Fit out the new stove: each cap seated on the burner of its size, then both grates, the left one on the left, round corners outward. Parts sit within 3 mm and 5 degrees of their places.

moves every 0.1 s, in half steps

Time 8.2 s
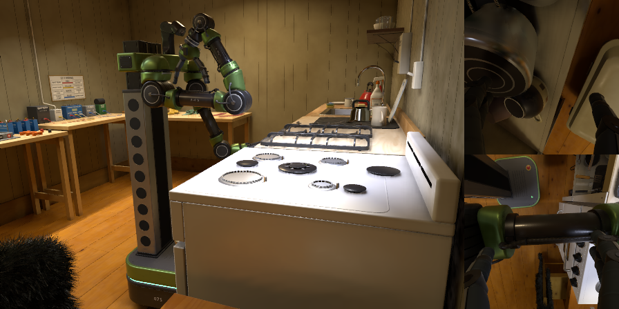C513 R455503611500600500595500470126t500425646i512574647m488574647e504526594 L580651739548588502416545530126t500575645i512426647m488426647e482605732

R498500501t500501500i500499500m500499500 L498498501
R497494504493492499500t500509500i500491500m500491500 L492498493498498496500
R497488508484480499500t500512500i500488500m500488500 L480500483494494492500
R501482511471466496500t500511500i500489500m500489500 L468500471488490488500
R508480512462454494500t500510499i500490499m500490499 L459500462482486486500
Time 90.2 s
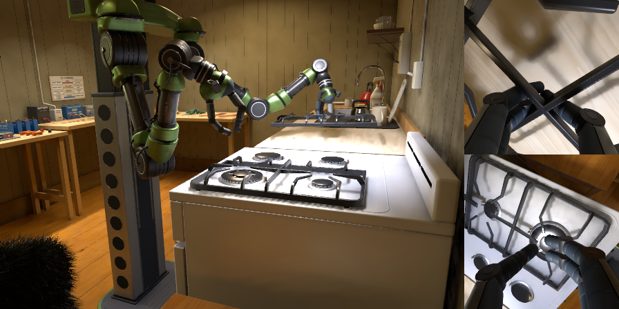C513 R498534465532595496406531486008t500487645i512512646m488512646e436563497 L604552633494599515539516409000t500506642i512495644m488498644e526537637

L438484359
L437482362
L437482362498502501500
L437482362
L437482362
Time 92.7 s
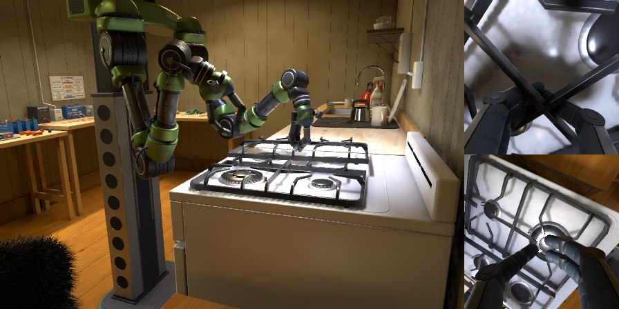C513 R498535465532595496406531486008t500487645i512512646m488512646e436563497 L557563534494599515537516409000t500506642i512495644m488498644e498550591

hold
hold
hold
hold
hold
L497482503
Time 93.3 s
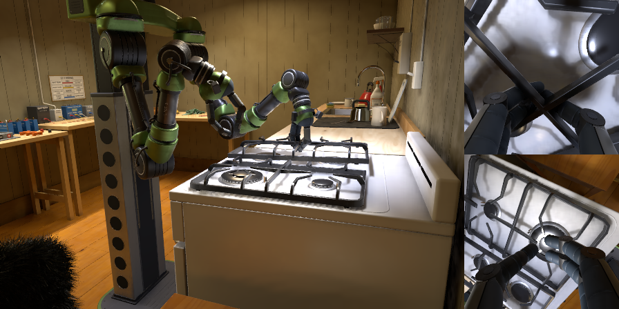C513 R498535465532595496406532486008t500487645i512512646m488512646e436563497 L557564534494599515537516409000t500506642i512495644m488498644e498551591

L497482505
hold
L497482505
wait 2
L496492501501504502500
L496502501502506501500
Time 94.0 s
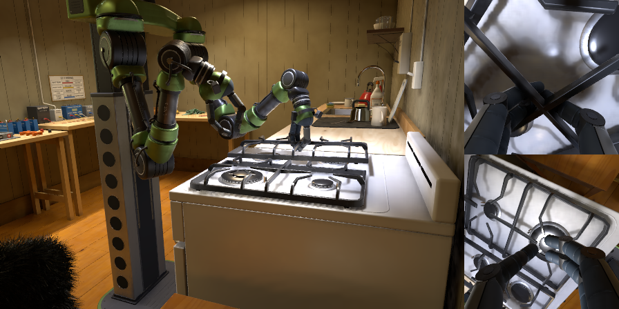C513 R498535465532595496406532486008t500487645i512512646m488512646e436563497 L557563535494599515537516409000t500506642i512495644m488498644e498551591

L496514501502506501500
L496520501
L496520501500504500500
L497528503500502500500t500483491i500513494m500513494
L497518503t500494497i500505498m500505498
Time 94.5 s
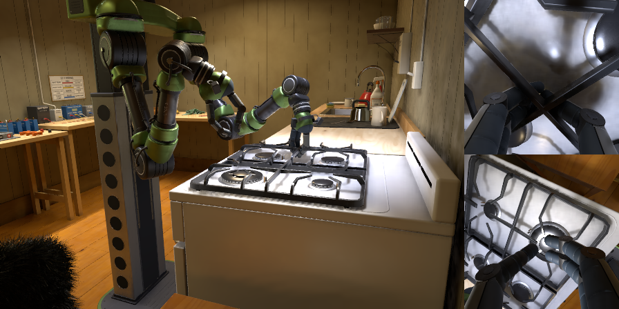C513 R498535465532595496406531486008t500487645i512512646m488512646e436563497 L557570535493598517534518408000t500506642i512495644m488498644e497552592

L497508503t500501500i500499500m500499500
Lt500502500i500499500m500498500
Lt500503500i500498500m500497500
L499502502t500503500i500497500m500497500
Lt500515502i500484501m500482501
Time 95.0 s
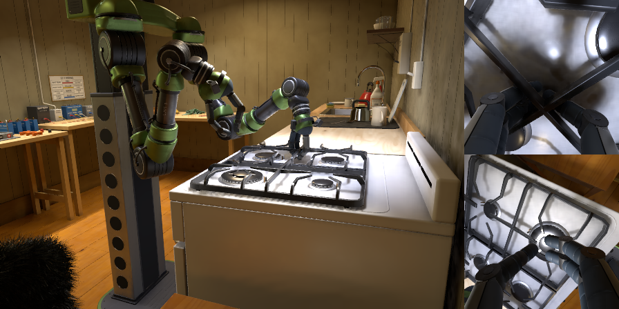C513 R497535465532595496406532486008t500487645i512512646m488512646e436563498 L557571535494598517534518408000t500510642i512492645m488494644e496552592

Lt500520502i500479501m500476501
Lt500523503i500483502m500482502
Lt500521502i500493501m500492501
L499504502t500521502i500496501m500495501
L499498502t500520502
